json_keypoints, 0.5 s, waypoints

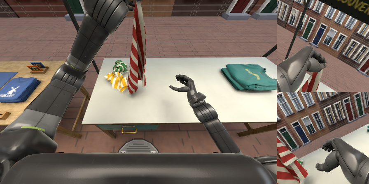R 435 -217 1036, 65 67 -35, 76 -59 29, 60, tips 15 9 124, 21 85 126, 4 84 125, -13 85 122, -27 87 109. L 545 0 1379, 71 -65 -27, -71 -64 -30, 0, tips 12 -40 125, 21 -50 125, 5 -51 127, -13 -47 122, -27 -49 110. Base. Head 0 54. Camera 66 -2 1446, 58 0 -81, 0 -100 0
{"right": {"points": [356.4, -298.2, 1077.7, 404.5, -193.7, 1024.8, 465.3, -241.1, 1047.8], "thumb": [15.0, 8.9, 124.2], "index": [20.8, 84.7, 125.8], "middle": [3.9, 84.0, 125.5], "ring": [-12.6, 85.0, 121.9], "little": [-27.3, 87.1, 108.9]}, "left": {"points": [459.9, 78.5, 1411.2, 537.6, -6.4, 1375.7, 551.7, 6.4, 1381.6], "thumb": [12.3, -40.1, 124.8], "index": [20.9, -49.6, 125.4], "middle": [4.7, -51.0, 127.2], "ring": [-12.7, -47.5, 122.0], "little": [-27.1, -49.3, 109.6]}, "base": [0.0, 0.0, 0.000], "head": [0.001, 0.942]}

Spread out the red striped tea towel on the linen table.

{"right": {"points": [359.1, -297.0, 1070.6, 414.5, -188.4, 1036.1, 471.3, -246.4, 1040.5], "thumb": [15.0, 9.0, 124.3], "index": [21.4, 85.1, 126.3], "middle": [4.0, 83.7, 125.4], "ring": [-13.0, 84.4, 122.0], "little": [-27.2, 87.3, 108.9]}, "left": {"points": [465.1, 64.7, 1419.8, 554.7, -12.1, 1396.1, 566.6, 4.0, 1397.2], "thumb": [18.6, -73.7, 107.7], "index": [19.1, -31.1, 116.5], "middle": [4.9, -39.1, 120.6], "ring": [-12.6, -47.7, 121.8], "little": [-27.5, -49.7, 109.6]}, "base": [0.2, 0.1, 0.000], "head": [-0.001, 0.941]}
